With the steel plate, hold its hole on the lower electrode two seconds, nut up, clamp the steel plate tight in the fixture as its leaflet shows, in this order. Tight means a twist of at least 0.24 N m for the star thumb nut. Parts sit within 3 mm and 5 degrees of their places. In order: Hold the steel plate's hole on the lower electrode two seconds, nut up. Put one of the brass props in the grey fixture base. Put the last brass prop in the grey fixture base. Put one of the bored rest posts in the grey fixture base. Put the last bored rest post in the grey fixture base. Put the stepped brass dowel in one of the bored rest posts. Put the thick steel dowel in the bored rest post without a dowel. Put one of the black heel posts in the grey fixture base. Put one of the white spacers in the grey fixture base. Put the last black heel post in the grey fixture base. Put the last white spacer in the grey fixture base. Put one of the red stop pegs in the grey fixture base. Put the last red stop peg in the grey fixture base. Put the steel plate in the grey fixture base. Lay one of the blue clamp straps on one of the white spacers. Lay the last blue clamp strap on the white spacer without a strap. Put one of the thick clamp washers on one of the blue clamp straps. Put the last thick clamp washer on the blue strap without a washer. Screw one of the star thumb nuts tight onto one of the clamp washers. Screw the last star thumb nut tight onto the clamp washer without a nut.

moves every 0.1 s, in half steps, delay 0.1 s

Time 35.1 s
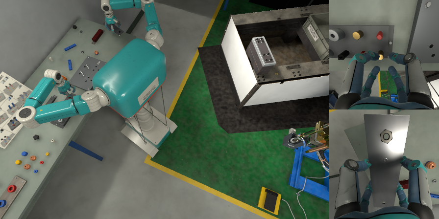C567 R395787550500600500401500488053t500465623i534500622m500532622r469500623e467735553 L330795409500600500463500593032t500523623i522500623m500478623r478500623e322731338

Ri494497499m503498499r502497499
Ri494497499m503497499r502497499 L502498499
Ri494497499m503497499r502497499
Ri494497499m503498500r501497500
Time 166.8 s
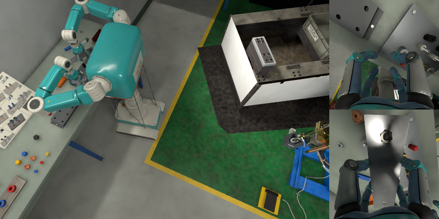C567 R346788478500600503501503400053t500466622i534500622m500532622r469500622e353736548 L340789423500600500420500560039t500526623i527500623m500473623r473500623e325743352

R542512415500458498500i494497499m503498500r501497500 L445494391500524500500
R526538449498462500500i494497499m503498500r501497500 L445498393500526500500
R510566482498466500500i494497499m503498500r502497500 L443498394500526502500
R502564499500474498500i494497499m503498500r502497500 L445496401500524502500
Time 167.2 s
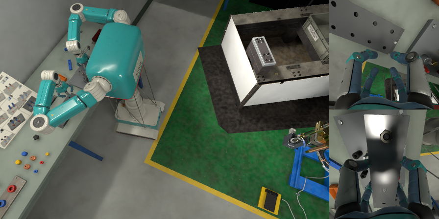C567 R352800466501600503532503405053t500466622i534500622m500532623r469500622e349742536 L326789396500600500434500575039t500526623i527500623m500473623r473500623e341739328

R502546500500482500500i494497499m503498500r502497500 L450496406500522502500
R502522500500490500500i494497499m503497499r501497499 L459498421500518500500
Ri494497499m503497499r501497499 L471496442500514500500
Ri494497499m503497499r501497500 L483496467500508502500
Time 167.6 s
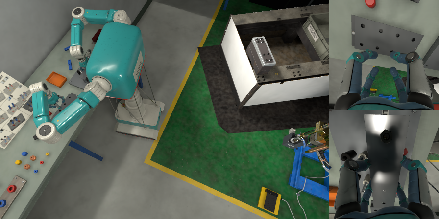C567 R352805466501600504538503408053t500466622i534500622m500532622r469500622e349746536 L318789381500600501444500583039t500526623i527500623m500473623r473500623e352734317

R500496500i494497499m503498500r501497500
Ri494497499m503499500r501497500
Ri494497499m503499500r502497500
Ri494497499m503498500r502497500
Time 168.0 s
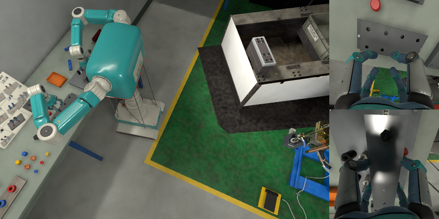C567 R352805466501600504538503407053t500466622i534500622m500532622r469500622e349746536 L317789380499600500444499583039t500526623i527500623m500473623r473500623e353734317

R501498496500500502500i494497499m503498500r502497500
R499502494498498501500i494497499m503498500r501497500
R500504492498498501500i494497499m503497499r501497499
R499504494i494497499m503497499r501497499
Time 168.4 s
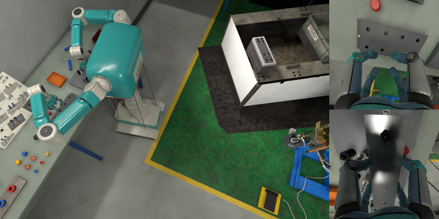C567 R351806464500600503539502408053t500466622i534500622m500532623r469500622e349747535 L317789380499600500444499583039t500526623i527500623m500473623r473500623e353734317

R500502498i494497499m503498499r501497499
R502502500i494497499m503498500r501497500
R502504500i494497499m503498500r501497500
R502506500i494497499m503498500r501497500
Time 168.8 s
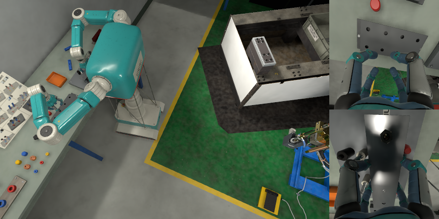C567 R351807464500600503539502408053t500466622i534500622m500532622r469500622e349748535 L317789380499600500444499583039t500526623i527500623m500473623r473500623e353734317

R502506500i494497499m503498500r502497500
R502506499i494497499m503498500r501497500
R502506499i494497499m503498499r501497500
Ri494497499m503498499r501497500
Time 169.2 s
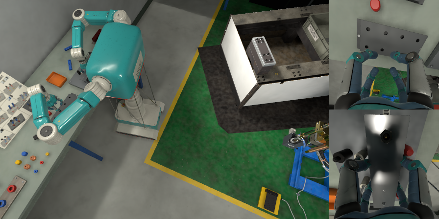C567 R351810464500600503539503408053t500466622i534500622m500532622r469500622e349749535 L317789380499600500444499583039t500526623i527500623m500473623r473500623e353734317

R500498500i494497499m503498499r501497500
Ri494497499m503498500r501497500
Ri494497499m503498500r502497500
Ri494497499m503498500r502497500
R500498498t500502500i497499500m501499500r501499500
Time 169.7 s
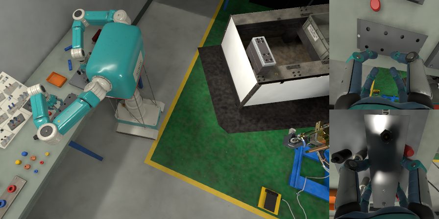C567 R351810464500600503538503408053t500466622i534500622m500532622r469500622e349749534 L317789380499600500444499583039t500526623i527500623m500473623r473500623e353734317

R501496496498502500500t500499500i500500501m500500499r499500500
R501496496496502499500t500498500i502500500m500502500r498500500
R501496496496502499500t500497500i502500500m500503500r497500500
R503498497496502499500t500497500i503500499m500504500r496500500
